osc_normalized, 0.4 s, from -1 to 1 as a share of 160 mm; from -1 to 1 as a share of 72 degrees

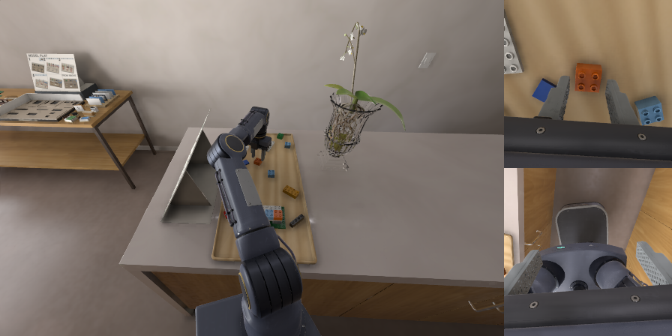R 368 -78 446, 0 0 -100, 0 -100 0, 110. L 197 781 49, 0 0 -100, 73 -68 0, 41. Base. Head 76 44. Camera -9 82 677, 17 70 -70, 97 -24 0

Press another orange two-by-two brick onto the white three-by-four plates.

[0.000, 0.000, 0.000, 0.000, 0.000, 0.000, -1.00, -0.003, -0.001, -0.137, 0.000, 0.000, 0.000, 0.97, 0.000, 0.000, 0.000, 0.000, 0.000]
